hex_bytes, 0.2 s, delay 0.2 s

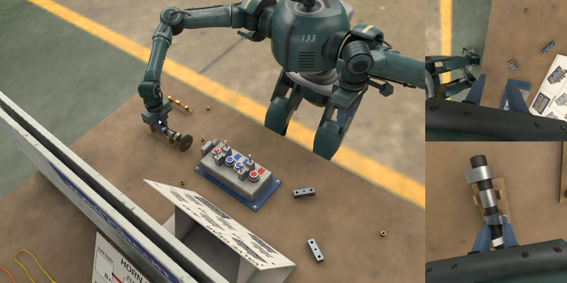R -354 1097 1021, 0 100 0, 67 0 74, 20. L 258 826 745, -2 100 0, -67 -1 -74, 40. Base. Camera 1141, -11 76 64, 99 14 0

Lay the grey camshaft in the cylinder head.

8068007A27EA75E801FFF800800800800800800A3F800800800
